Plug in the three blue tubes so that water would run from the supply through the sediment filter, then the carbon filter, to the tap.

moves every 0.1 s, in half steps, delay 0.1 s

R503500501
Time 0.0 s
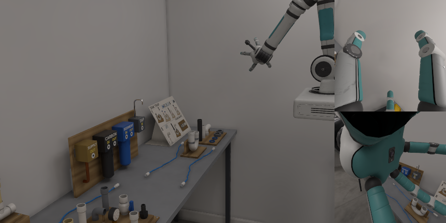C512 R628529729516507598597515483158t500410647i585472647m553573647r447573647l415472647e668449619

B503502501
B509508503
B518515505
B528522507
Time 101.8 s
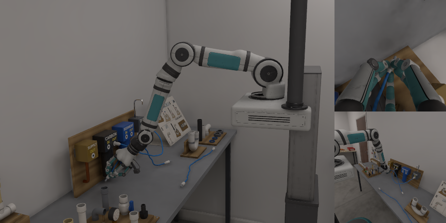C512 R428653621432573505429432516014t500487647i513496647m509512647r490514647l485495648e517517611

Rt500506499m497496500
Rt500503498i495501498m498497498r503496498l506502498
Rt500506496i489503495m494492494r507491495l512504495
Rt500509494i485505492m492488491r510487492l516505492
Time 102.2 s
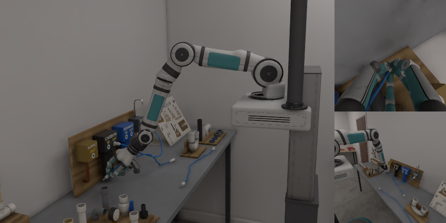C512 R428653621432573505429432516009t500491646i511497646m508510646r491512646l487495647e517517611

Ri488504493m493490493r508489493
Rt500505497i491502495m496493496r505492495l509505495
R503496501
R504488500
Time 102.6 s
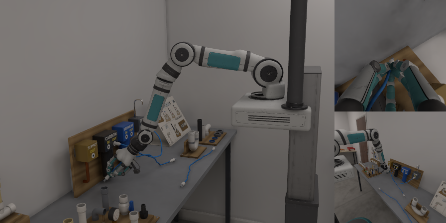C512 R428653621432573505429432516006t500492646i510498645m505509645r494511646l489495646e517516611

R506476499
R515464495
R525456492
R523462493
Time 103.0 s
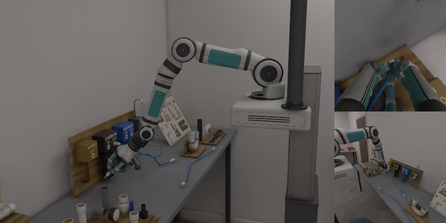C512 R430648620431573505429432516006t500492646i510498645m505509645r494511646l489495646e518512610

R516474496
R508488498
hold
hold
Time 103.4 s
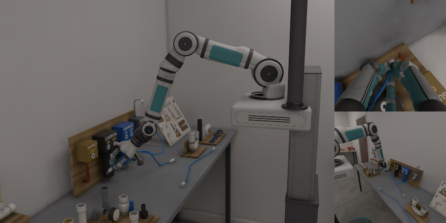C512 R433643619431573505429432516006t500492646i510498645m505509645r494511646l490495646e520506610

hold
R506484499t500508495i487503492m494490493r507488492l513506491
R510466497t500518488i474508481m486479482r515477481l526511480
R513442494494504501500t500528478i463511464m479469466r522467465l537515464
R515418490487510502500t500529475i461511461m478467462r523466461l539515460
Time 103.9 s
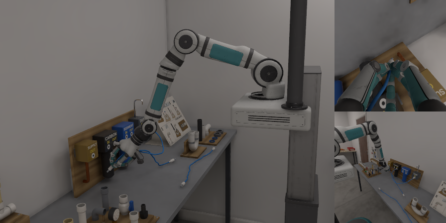C512 R434638618431573504429432517004t500492645i508499645m504509645r494510645l490495646e523500609

R515402486481518503500t500529475i462511461m479467461l538515459
R512394483476524505500t500531472i460511457m478466457r524465457l540516455
R508392480471526505500t500534467i458512449m476463450r525462449l543517447
R504394478471526505500t500536463i455513442m474462443r527461442l545517440
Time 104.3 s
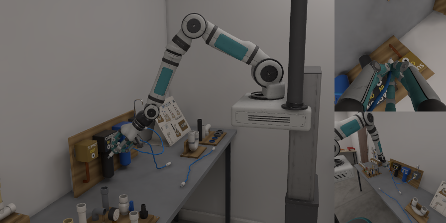C512 R436617615430571503435434538004t500493645i508499644m504509645r494510645l490495646e533482606

R502394477470526506500t500538460i455513438m473461439r527460438l546518436
R500392478468528507500
R498392479467528510500t500535466i457512446m475463447r526462447l545517444
R497392477467526510500t500537461i455513438m474461439r527460439l546517436
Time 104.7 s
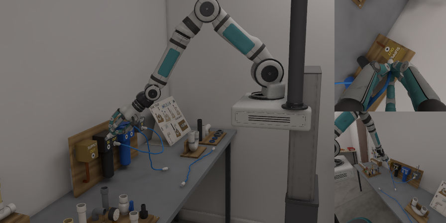C512 R436593610426568502450443565003t500493645i508499644m505509645r495510645l490495646e546469602

R496394478464526509500
R494392479465526511500
R494394479465526511500
R494392479465524511500
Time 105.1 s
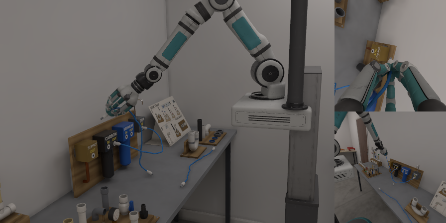C512 R434569604421562500469460586003t500493645i508499644m505509645r495510645l490495646e559460600

R493392481466522513500
R494392483468522512500
R495392485469520513500
R496392487471516514500
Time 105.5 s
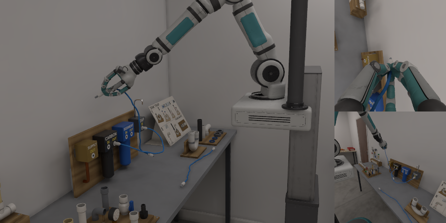C512 R432545600416554499488483598003t500493645i508499644m505509645r495510645l490495646e571455598

R498400492482510513500
R500412496491504513500
R502434499497500513500
R503458501
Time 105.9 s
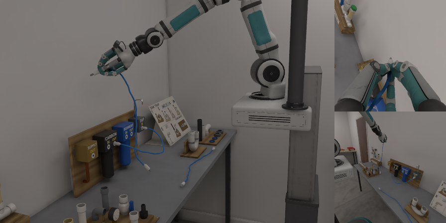C512 R430525597411545499495494600003t500493645i508499644m505509645r495510645l490495646e579452597

R502480504502500504500
hold
R504498503
hold
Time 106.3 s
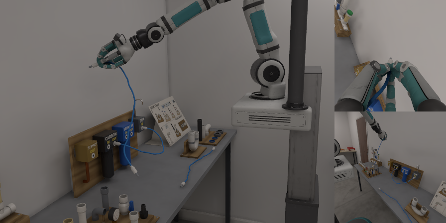C512 R430521598410543499495493600003t500493645i508499644m505509645r495510645l490495646e580452597

hold
hold
hold
hold
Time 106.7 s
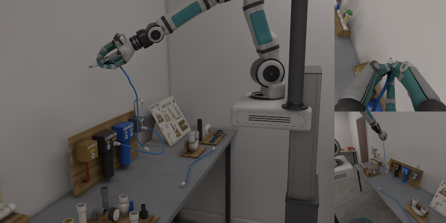C512 R430521598410543499495493600003t500493645i508499644m505509645r495510645l490495646e580452597

R504498504
hold
hold
hold
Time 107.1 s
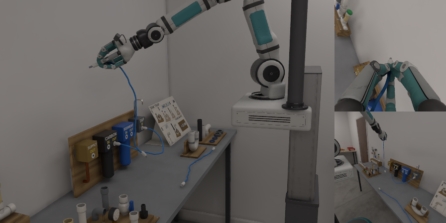C512 R430521598410543499495493600003t500493645i508499644m505509645r495510645l490495646e580452597

hold
hold
hold
hold
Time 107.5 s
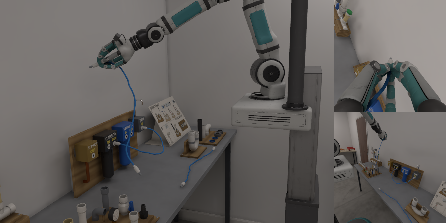C512 R430521598410543499495493600003t500493645i508499644m505509645r495510645l490495646e580452597

hold
hold
hold
hold
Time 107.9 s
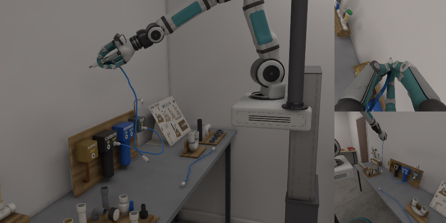C512 R430521598410543499495493600003t500493645i508499644m505509645r495510645l490495646e580452597

hold
hold
hold
hold
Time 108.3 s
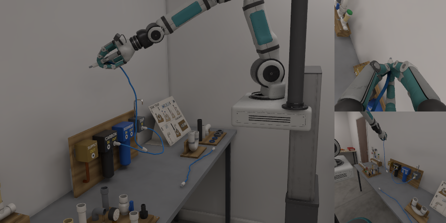C512 R430521598410543499495493600003t500493645i508499644m505509645r495510645l490495646e580452597

hold
hold
hold
hold
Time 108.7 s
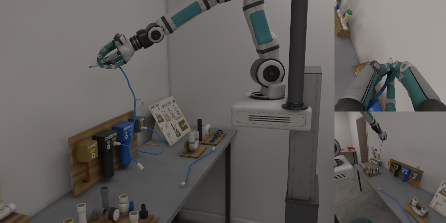C512 R430521598410543499495493600003t500493645i508499644m505509645r495510645l490495646e580452597

hold
hold
hold
hold
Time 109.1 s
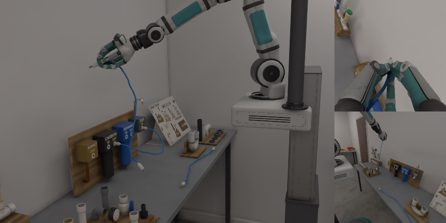C512 R430521598410543499495493600003t500493645i508499644m505509645r495510645l490495646e580452597

hold
hold
hold
hold
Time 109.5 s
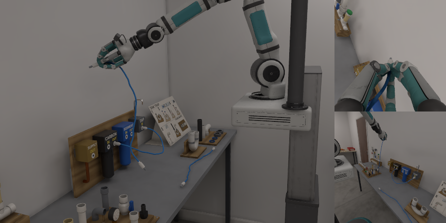C512 R430521598410543499495493600003t500493645i508499644m505509645r495510645l490495646e580452597

hold
hold
hold
hold
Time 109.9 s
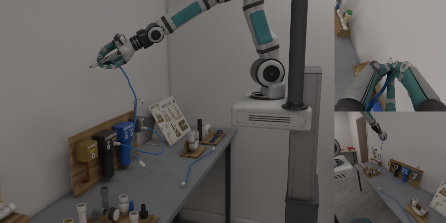C512 R430521598410543499495493600003t500493645i508499644m505509645r495510645l490495646e580452597

hold
hold
hold
hold
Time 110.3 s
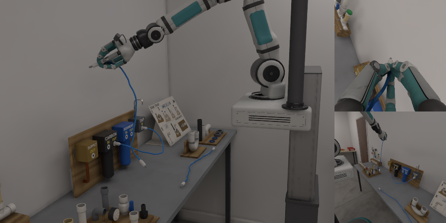C512 R430521598410543499495493600003t500493645i508499644m505509645r495510645l490495646e580452597

hold
hold
hold
hold
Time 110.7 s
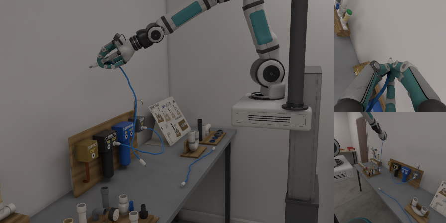C512 R430521598410543499495493600003t500493645i508499644m505509645r495510645l490495646e580452597

hold
hold
hold
hold
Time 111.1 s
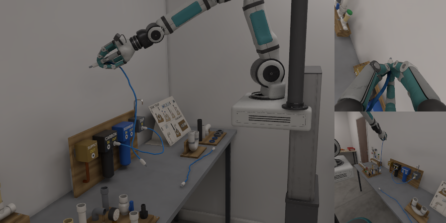C512 R430521598410543499495493600003t500493645i508499644m505509645r495510645l490495646e580452597

hold
hold
hold
hold
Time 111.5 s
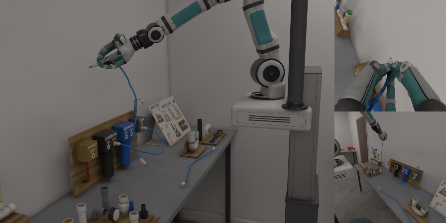C512 R430521598410543499495493600003t500493645i508499644m505509645r495510645l490495646e580452597

hold
hold
hold
hold
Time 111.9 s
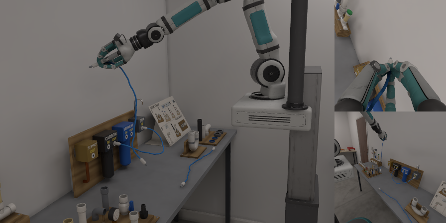C512 R430521598410543499495493600003t500493645i508499644m505509645r495510645l490495646e580452597

hold
hold
hold
hold
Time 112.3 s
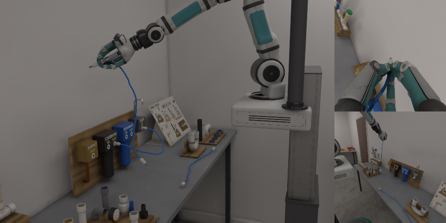C512 R430521598410543499495493600003t500493645i508499644m505509645r495510645l490495646e580452597

R504514500499500498500
R504534500497500495500
R503556501496498493500
R503570501496498493500
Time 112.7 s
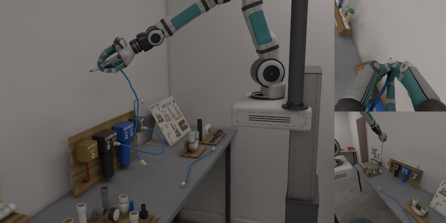C512 R430529597411546498495494600003t500493645i508499644m505509645r495510645l490495646e577453598

R504588504495500494500
R508598507494502492500
R513604512494502492500
R513602516492504493500
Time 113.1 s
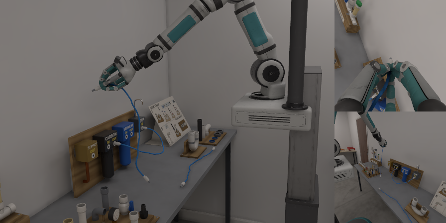C512 R431551599414551496495499600003t500493645i508499644m505509645r495510645l490495646e566456598

R516602523490506494500
R521600530489506496500
R525598537488508499500
R529594544488510499500
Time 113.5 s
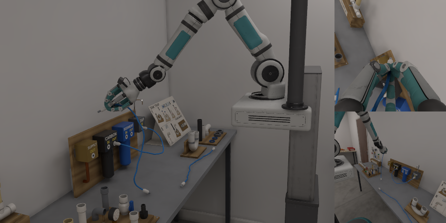C512 R435574605415553496500507600003t500493645i508499644m505509645r495510645l490495646e554463601

R530588552487510502500
R533584557486512503500
R536580563487516504500
R539574570487518506500
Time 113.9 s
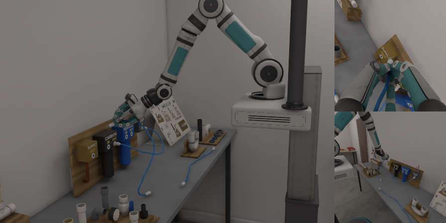C512 R441593617414551499510518598003t500493645i508499644m505509645r495510645l490495646e544472609

R540568576487518509500
R540562581486520512500
R539556583487522513500
R540550585489522514500
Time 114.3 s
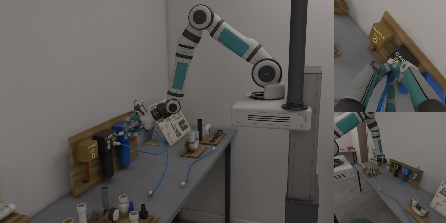C512 R450608635411544507522530593003t500493645i508499644m505509645r495510645l490495646e536483620

R540546589490522516500
R538542593491522518500
R537538596493522517500
R535534597496522518500
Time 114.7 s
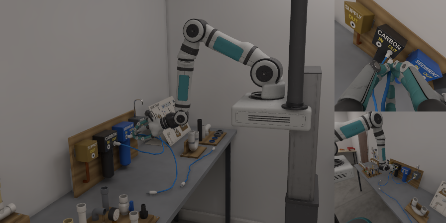C512 R457616653408535518532538587003t500493645i508499644m505509645r495510645l490495646e533493631

R533532598497522521500
R529530598499522521500
R523526591501518515500
R516520581503516510500
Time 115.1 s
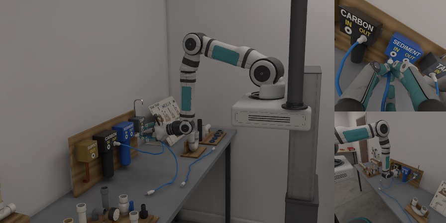C512 R464624678408521533539545580003t500493645i508499644m505509645r495510645l490495646e534510647

R512514559503512505500
R507508537
R504504516
R502498504502502499500
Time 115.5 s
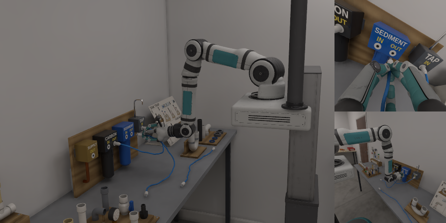C512 R465626687409518538542546578003t500493645i508499644m505509645r495510645l490495646e536515652

hold
hold
hold
hold
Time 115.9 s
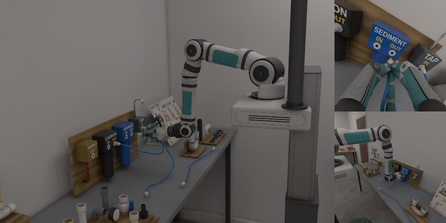C512 R465626687410518539543545578003t500493645i508499644m505509645r495510645l490495646e536515651

R502498499
R499498498
hold
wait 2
R494498505499500503500
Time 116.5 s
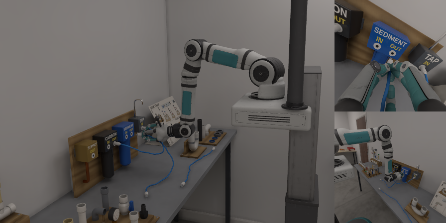C512 R464626687410518539543545578003t500493645i508499644m505509645r495510645l490495646e535515651

R483496511
R477496512501502502500
R479496511502504504500
R486498507501502502500
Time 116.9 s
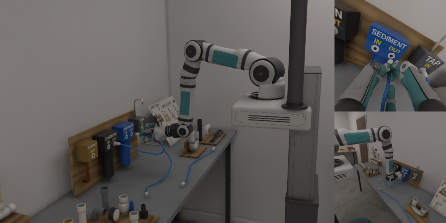C512 R460626689410516540543546578003t500493645i508499644m505509645r495510645l490495646e534517650

R491498504
R495498503
R499500503
R501500502
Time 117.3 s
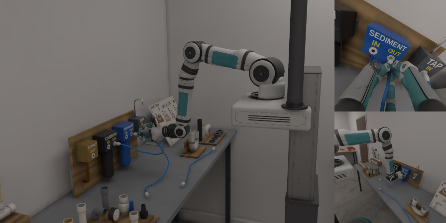C512 R458626690410516541543546578003t500493645i508499644m505509645r495510645l490495646e534517650

R501500502
R496498502
R495496503
hold
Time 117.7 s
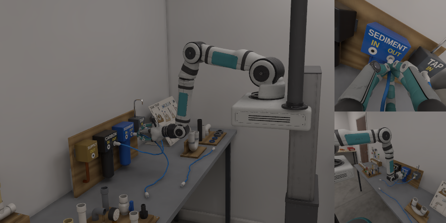C512 R457626691410516541543546578003t500493645i508499644m505509645r495510645l490495646e534518650

hold
R498498501
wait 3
R498500501502500504500
R497500504501498506500
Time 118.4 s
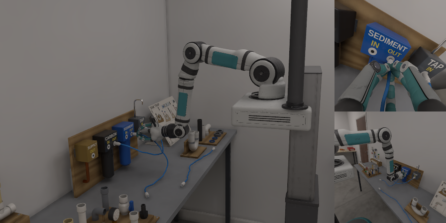C512 R457626691410515541543546578003t500493645i508499644m505509645r495510645l490495646e533518650

R491500504
R484498508
R476498510
R472496512
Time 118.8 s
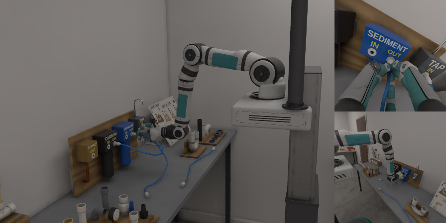C512 R456627692409513540541546578003t500493644i508499644m505509645r495510645l490495646e533520650

R467496514
R469498513r527460440
R468498516
hold
